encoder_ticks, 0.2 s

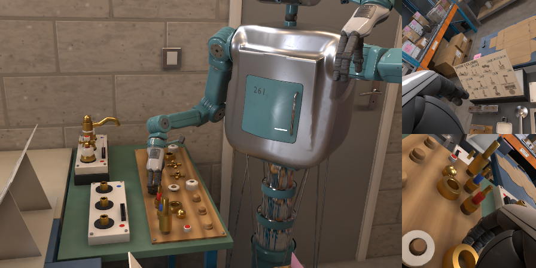R joints -19 18 14 113 45 -63 -40, 318 -313 18, 0 0 -100, 87 50 0, 43, tips 16 18 124, 21 75 125, 4 76 125. L joints 102 65 -49 116 86 -108 46, 401 318 530, 0 0 -100, -100 0 0, 96, tips 15 12 123, 21 -106 124, 4 -106 125. Torso joints 405. Base. Camera 1289 598 696, -75 -56 -34, -61 79 3
1827,2255,2209,3333,2558,1327,1593,43,16,18,124,21,75,125,4,76,125,3203,2790,1492,3372,3023,818,2574,96,15,12,123,21,-106,124,4,-106,125,405,0,0,2048

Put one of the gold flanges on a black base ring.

1845,2263,2208,3353,2551,1296,1622,28,16,33,121,20,65,123,5,69,124,3203,2790,1492,3372,3023,819,2574,96,15,12,123,21,-106,124,4,-106,125,405,0,0,2048
